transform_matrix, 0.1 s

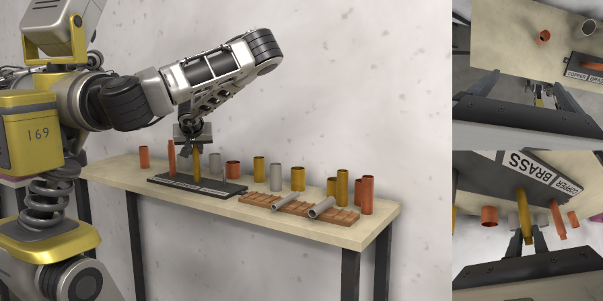R 446 -37 113, 58 46 -67, -63 78 -1, 21. L 389 304 191, 18 0 -98, -2 -100 0, 110. Base. Camera -481 -879 393, 77 60 -22, 61 -79 -4
right matrix: -0.516 -0.628 0.582 0.446 -0.425 0.778 0.463 -0.037 -0.744 -0.009 -0.669 0.113; gripper: 0.021
left matrix: 0.984 -0.020 0.176 0.389 -0.020 -1.000 -0.004 0.304 0.176 0.000 -0.984 0.191; gripper: 0.110
base: 0.000 0.000 0.000

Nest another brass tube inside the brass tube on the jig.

right matrix: -0.516 -0.628 0.582 0.445 -0.426 0.778 0.462 -0.037 -0.743 -0.009 -0.669 0.113; gripper: 0.037
